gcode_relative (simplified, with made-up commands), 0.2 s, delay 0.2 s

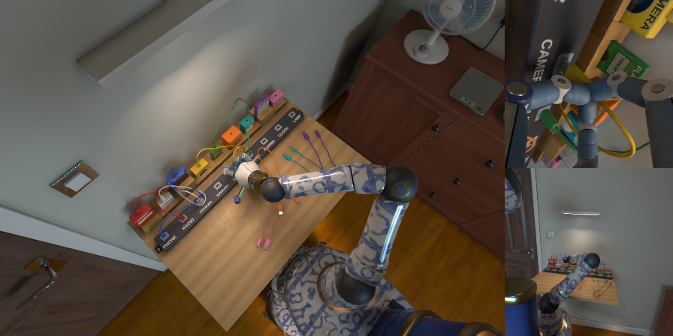R 604 -35 70, 76 -7 -64, 64 -9 77, 0, tips 0 -7 132, 8 3 134, -8 3 135. Base. Camera 271 229 1052, 26 -29 -92, -73 -68 0

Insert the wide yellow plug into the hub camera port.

G91 G1 X0.2 Y0.2 Z-1.7 A0.0 B0.0 C0.0 S22.4
